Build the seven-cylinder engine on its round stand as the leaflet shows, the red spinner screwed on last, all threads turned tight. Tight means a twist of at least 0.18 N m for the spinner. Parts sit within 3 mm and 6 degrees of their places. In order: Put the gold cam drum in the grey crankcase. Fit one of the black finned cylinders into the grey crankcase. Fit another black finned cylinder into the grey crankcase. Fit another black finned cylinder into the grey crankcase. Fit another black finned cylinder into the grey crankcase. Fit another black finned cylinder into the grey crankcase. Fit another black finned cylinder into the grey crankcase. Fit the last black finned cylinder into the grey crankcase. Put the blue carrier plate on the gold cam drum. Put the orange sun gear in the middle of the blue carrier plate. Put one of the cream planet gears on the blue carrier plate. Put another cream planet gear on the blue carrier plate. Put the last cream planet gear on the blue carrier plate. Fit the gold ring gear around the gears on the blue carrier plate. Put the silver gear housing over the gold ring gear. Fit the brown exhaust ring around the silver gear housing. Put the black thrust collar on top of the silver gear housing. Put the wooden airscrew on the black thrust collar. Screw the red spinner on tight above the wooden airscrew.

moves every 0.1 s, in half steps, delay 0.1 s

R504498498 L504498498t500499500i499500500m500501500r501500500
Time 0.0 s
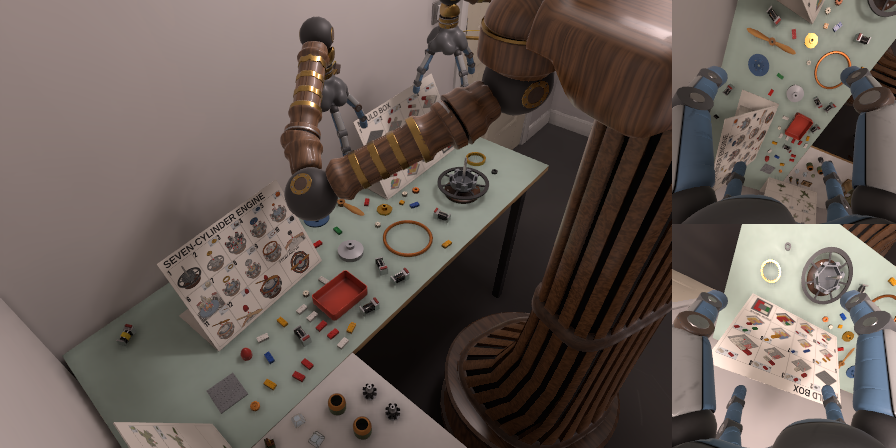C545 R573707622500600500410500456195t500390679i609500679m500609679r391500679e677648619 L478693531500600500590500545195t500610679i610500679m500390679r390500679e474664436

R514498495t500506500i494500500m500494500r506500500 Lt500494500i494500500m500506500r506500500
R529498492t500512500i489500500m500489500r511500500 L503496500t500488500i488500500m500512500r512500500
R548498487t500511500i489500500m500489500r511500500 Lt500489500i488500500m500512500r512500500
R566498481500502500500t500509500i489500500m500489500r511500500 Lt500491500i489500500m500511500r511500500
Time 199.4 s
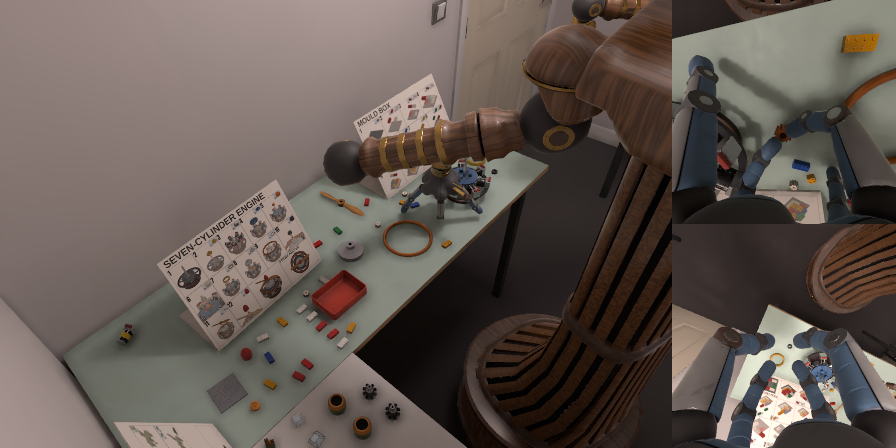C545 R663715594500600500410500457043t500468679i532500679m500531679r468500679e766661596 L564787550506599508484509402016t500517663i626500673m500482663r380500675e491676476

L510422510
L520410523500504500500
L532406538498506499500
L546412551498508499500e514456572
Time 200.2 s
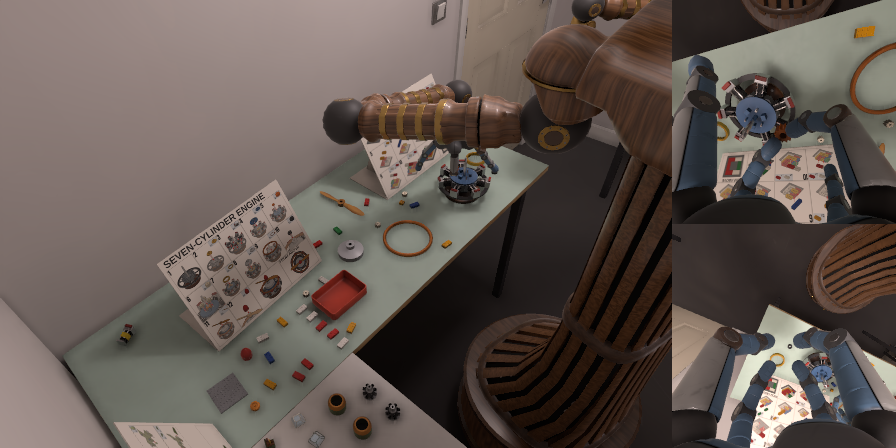C545 R663716595500600500410500457043t500468679i532500679m500531679r468500679e766661596 L577754565507599508478509403016t500517663i626500673m500482663r384500677e494659495

L541474548500502500500e531494557
L530496533e527500544
L520514520
L509520507503502500500
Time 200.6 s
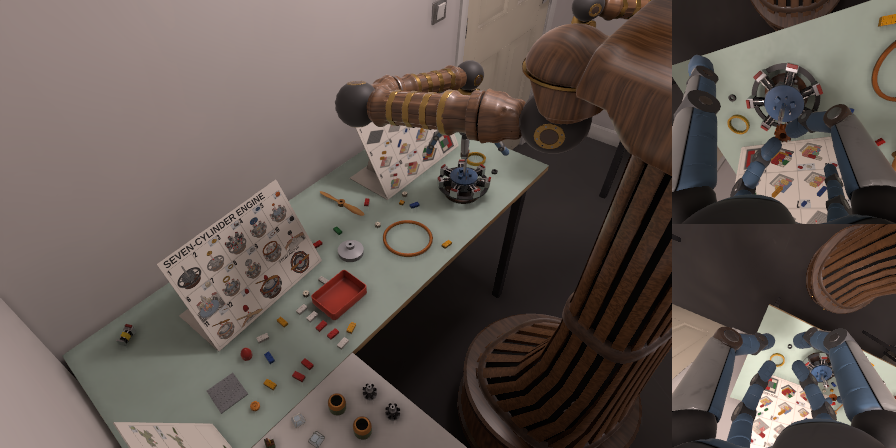C545 R663716595500600500410500457043t500468679i532500679m500531679r468500679e766661596 L586748576507600507476508403016t500517663i626500673m500482663r384500677e501657508

L501514498
L498508496
L500504497
L500502497t500496497m499509493
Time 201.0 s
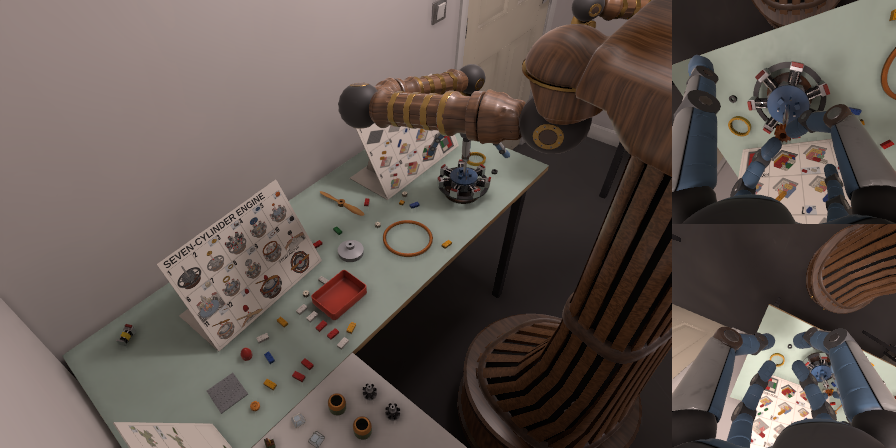C545 R663715594500600500410500457043t500468679i532500679m500531679r468500679e766661596 L587752578507599508475509404016t500517663i626500673m500482663r384500677e502660510

hold
hold
hold
L501504496503498500500
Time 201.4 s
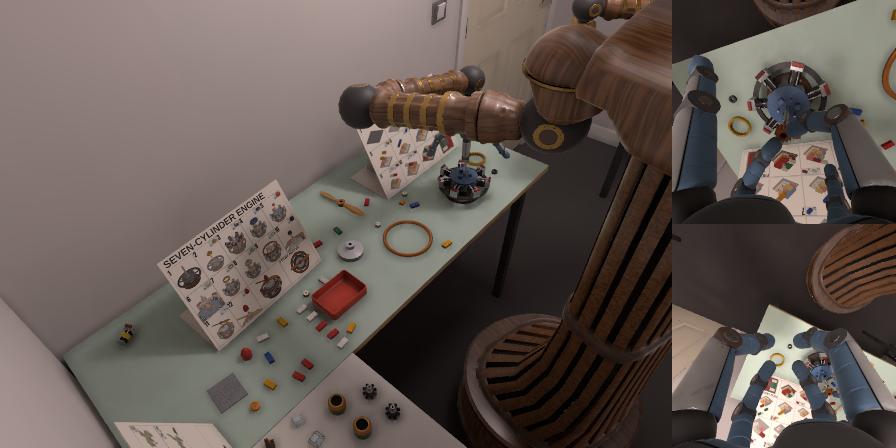C545 R663716595500600500410500457043t500468679i532500679m500531679r468500679e766661596 L587752578507599508475509404016t500517663i626500673m500482663r384500677e502660510

L501506496504498501500
L501508496504498501500
L500506497
L500508497
